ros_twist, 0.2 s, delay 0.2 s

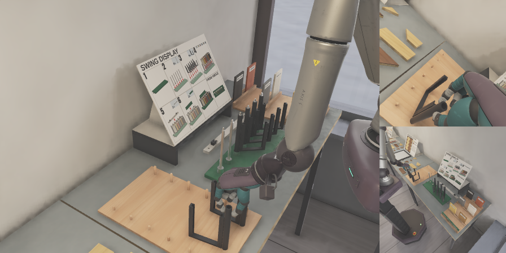R 421 138 141, 5 -1 -100, 97 -22 6, 6, tips 15 32 124, 16 62 125, 7 44 74, -10 40 66, -22 39 60. Base. Camera 393 773 773, 17 -83 -53, -98 -21 1

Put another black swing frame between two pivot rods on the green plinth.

twist: {linear: {x: 0.000, y: 0.000, z: 0.000}, angular: {x: 0.00, y: 0.00, z: 0.00}}
gripper: {position: 0.000}
thumb: {thumb_x: 0.006, thumb_y: 0.062, thumb_z: -0.024}
index: {index_x: 0.007, index_y: -0.061, index_z: -0.024}
middle: {middle_x: 0.004, middle_y: 0.002, middle_z: -0.013}
ring: {ring_x: 0.000, ring_y: -0.001, ring_z: -0.014}
little: {little_x: 0.004, little_y: -0.001, little_z: -0.015}
cmd_vel: {linear: {x: 0.000, y: 0.000}, angular: {z: 0.00}}
